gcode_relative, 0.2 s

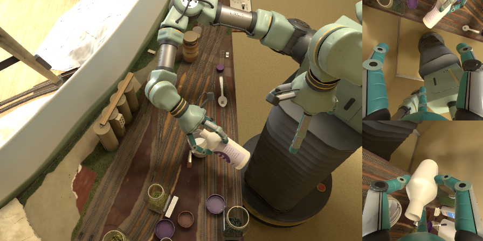R 448 -163 1104, -23 80 -56, 75 51 41, 59, tips 0 -36 146, 30 18 146, -36 19 146. L 365 -5 1358, 0 0 -100, 0 -100 0, 142, tips 0 82 147, 71 -41 147, -71 -41 147. Camera 801 89 2031, -31 -37 -88, -73 69 -3

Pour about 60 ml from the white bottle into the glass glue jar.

T1 G91 G1 X0.6 Y0.1 Z0.1 A0.2 B-0.1 C-0.1 S44.2
